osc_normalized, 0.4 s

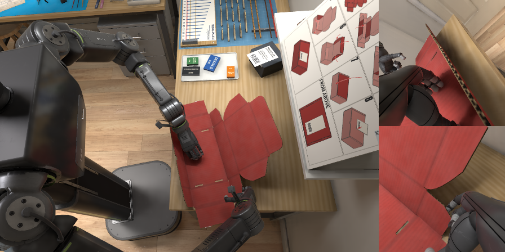R 504 -167 848, -47 35 -81, 88 29 -39, 41, tips 13 2 99, 13 76 99, 5 36 62, -8 34 55, -18 33 50. L 384 39 815, 26 1 -96, -11 99 -2, 66, tips 13 0 105, 18 -79 105, 3 -79 106, -10 -79 102, -24 -80 90. Base. Camera 409 -300 1723, -2 44 -90, 98 -16 -10

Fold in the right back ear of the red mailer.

[-0.182, 0.051, 0.068, -0.309, -0.253, 0.113, -0.03, 0.000, 0.000, 0.000, 0.000, 0.000, 0.000, 0.000, 0.000, 0.000, 0.000, 0.000, 0.000, 0.000, 0.000, 0.000, 0.000, 0.000, 0.000, 0.000, 0.000, 0.000, -0.28, -0.001, 0.005, 0.006, 0.000, 0.000, 0.000, 0.000, 0.000, 0.000, 0.000, 0.000, 0.000, 0.000, 0.000, 0.000, 0.000, 0.000, 0.000]
